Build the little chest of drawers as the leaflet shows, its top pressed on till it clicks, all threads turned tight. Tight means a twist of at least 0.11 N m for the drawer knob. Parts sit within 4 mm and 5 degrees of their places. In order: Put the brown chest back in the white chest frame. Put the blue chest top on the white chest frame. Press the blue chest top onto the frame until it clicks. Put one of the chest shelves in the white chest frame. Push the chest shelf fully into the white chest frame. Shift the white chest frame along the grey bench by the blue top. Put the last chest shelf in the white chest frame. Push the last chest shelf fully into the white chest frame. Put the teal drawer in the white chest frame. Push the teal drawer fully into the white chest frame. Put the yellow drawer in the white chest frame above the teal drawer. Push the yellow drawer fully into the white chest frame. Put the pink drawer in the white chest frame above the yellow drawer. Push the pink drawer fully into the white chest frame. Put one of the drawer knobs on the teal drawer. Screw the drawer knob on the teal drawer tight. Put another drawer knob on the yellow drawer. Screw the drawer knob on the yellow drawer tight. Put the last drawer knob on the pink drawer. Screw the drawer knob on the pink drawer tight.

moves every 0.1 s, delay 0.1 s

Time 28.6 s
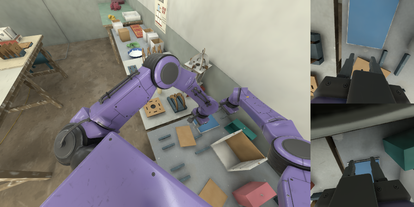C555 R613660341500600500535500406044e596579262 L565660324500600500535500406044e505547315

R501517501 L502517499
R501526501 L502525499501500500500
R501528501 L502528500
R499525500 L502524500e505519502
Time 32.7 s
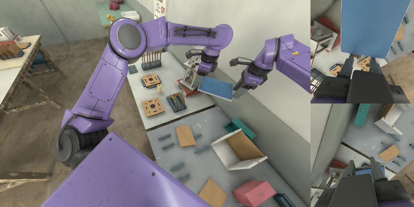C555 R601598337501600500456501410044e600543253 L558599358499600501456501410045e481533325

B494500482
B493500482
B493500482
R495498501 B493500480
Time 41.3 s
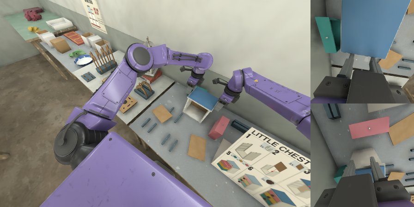C555 R594629337502600500434501425044e603556255 L558629368500600502434501425045e485551332

R497502502 L504503496
R497503502 L504503496
R496502502 L504503496
R496501502
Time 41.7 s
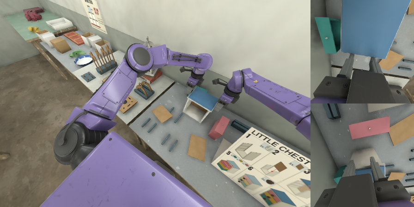C555 R594629337502600500434501425044e603556255 L558630368500600502434502425044e485552332

hold
hold
R499501500 L500501498
R501501498500500502500 L497500501498500500500
R502497497 L496496501
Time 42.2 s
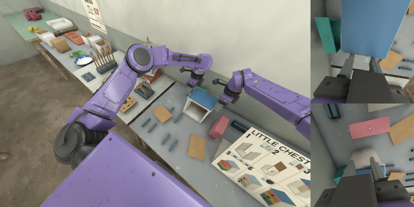C555 R594629337502600500434501425044e603556256 L558630368500600502434502425044e485552333

R502491497 L496490502
R501486499 L498486501
R499485501501500501500 L500485499499500499500
R494488506504500504500 L506489494496500496500
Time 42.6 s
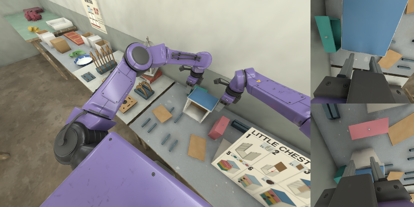C555 R595628336500600500434500425044e604555254 L557628369500600500434500425044e484551332

R489493510508500509500 L512492490493500492500
R484497514510500512500 L516497486490500488500
R484501514511500513500 L517500485489500487500
R488504511508500509500 L512504489491500490500
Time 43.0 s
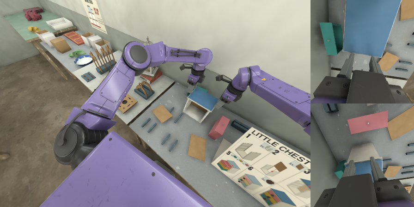C555 R592625339492599507434500425044e605556253 L560625366507600494434500425044e483551333

R493507506505500505500 L506507494
R497508502 L502508498
R499508500 L501508500
R500507500 L500507500
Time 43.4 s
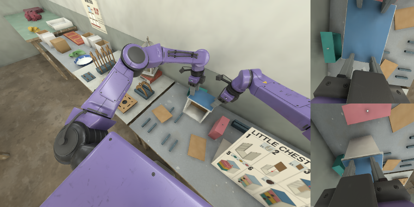C555 R589626342485598514434500425044e607559252 L563626363516598486434500425044e481553335

R500509500 L500508500
R500509500
hold
hold
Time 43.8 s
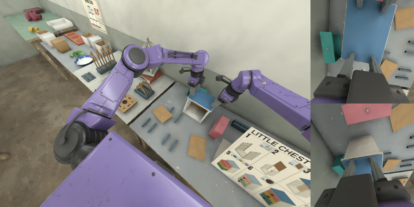C554 R589627342484598514434501425043e608560253 L563627364516598486434500425044e482554336

hold
R500502500 L500501500
R501496499499500499500 L499495501501500501500
R506494495496500496500 L495492506504500504500
R512492490493500491500 L489491511508500508500
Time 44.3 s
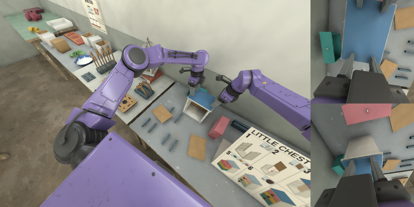C554 R589626342484598514434500425044e607559252 L563627363515598486434500425044e481553335

R516495485490500488500 L484494514511500512500
R517499484489500487500 L482499514512500513500
R513506489491500490500 L487506511509500510500
R508512494 L493512507e503505500
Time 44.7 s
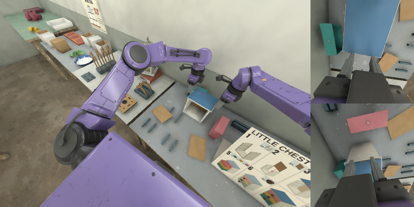C554 R593625338495600505434500425044e605555253 L559625367505600496434500425044e483550333

R503515498498500498500 L497516503e501509502
R501515499 L499515501
R499510501 L501510499
R497505503 L503505496
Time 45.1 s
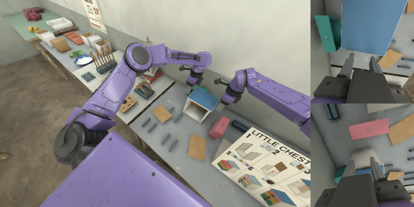C555 R595628336500600500434500425044e604556254 L557629369500600500434500425044e484551333

R495502504 L505502495
R494501505 L506501495
R495500504
L504500497
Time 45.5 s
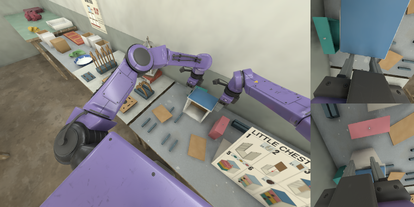C555 R594630337500600500434500425044e603557256 L558630368500600501434500425045e485552332

R495498503 L504498497
R496495503 L504495497
R496493503 L504493496
R496491502 L504491495
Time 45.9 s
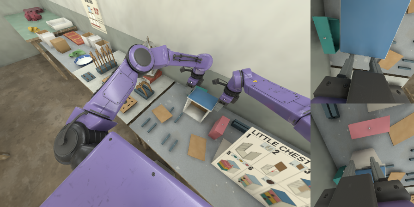C555 R594630337501600499434500425044e602557256 L558630368499600501434500425045e486552332

R495492501
hold
hold
L504498496
